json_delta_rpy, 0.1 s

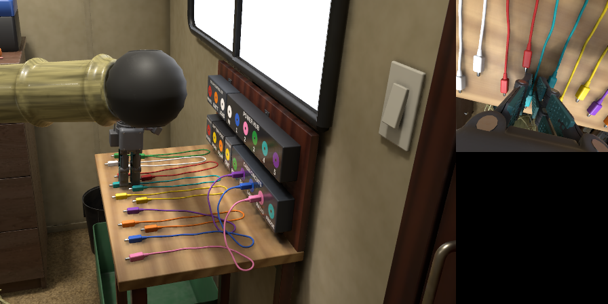R 533 -245 783, -5 1 -100, -38 -92 1, 12. Camera -18 -1250 1366, 60 69 -41, 76 -65 4

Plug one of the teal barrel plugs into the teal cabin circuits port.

{"arm": {"position": {"x": -0.5, "y": 0.1, "z": 5.6}, "grip": 0.00}}
